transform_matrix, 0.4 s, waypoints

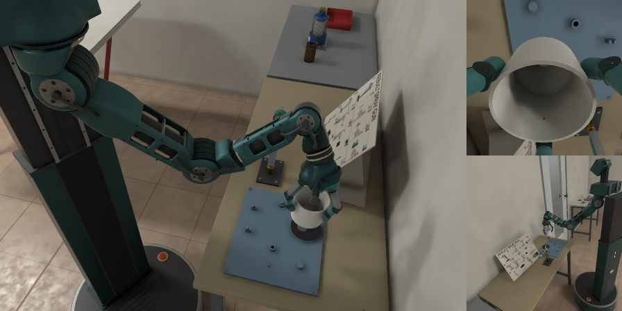R 469 347 1006, -2 -3 -100, -100 5 2, 80, tips 0 -50 152, 41 24 152, -42 24 152. Base. Camera 718 -205 1735, -49 52 -70, 71 70 2
matrix: -0.046 -0.999 -0.024 0.469 -0.999 0.047 -0.027 0.347 0.028 0.023 -0.999 1.006; gripper: 0.080; thumb: 0.000 -0.050 0.152; index: 0.041 0.024 0.152; middle: -0.042 0.024 0.152
base: 0.000 0.000 0.000

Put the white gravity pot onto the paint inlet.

matrix: 0.417 -0.908 -0.033 0.357 -0.908 -0.415 -0.052 0.456 0.034 0.051 -0.998 1.066; gripper: 0.065; thumb: 0.000 -0.039 0.151; index: 0.026 0.015 0.150; middle: -0.028 0.016 0.150
